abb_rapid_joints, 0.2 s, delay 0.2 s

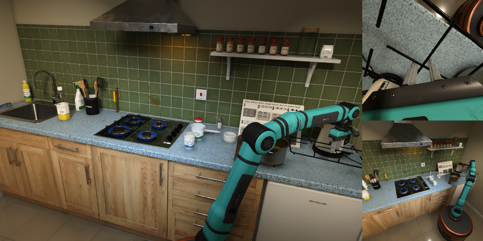R joints 32 13 73 0 94 -93, 680 -383 149, 0 1 -100, -88 48 1, 28. Base. Camera -736 -373 720, 75 55 -36, 60 -80 3
MoveAbsJ [31.8,13.3,73.1,0.4,93.8,-92.9], vmax, fine, tool0;
g_MoveTo 27.8;
Set_base [0.0,0.0,0.0];

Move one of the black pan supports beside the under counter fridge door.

MoveAbsJ [33.5,15.0,76.3,0.2,88.9,-97.2], vmax, fine, tool0;
g_MoveTo 0.0;
